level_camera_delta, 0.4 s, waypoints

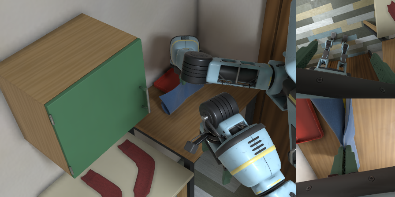R 63 1123 1272, -3 100 5, 73 6 -68, 3. L 114 853 619, 0 100 0, -34 0 94, 110. Base. Camera 1266, -6 69 72, 100 8 0

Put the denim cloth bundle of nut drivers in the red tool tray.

R498498660508499509497 L500500500 B500500500
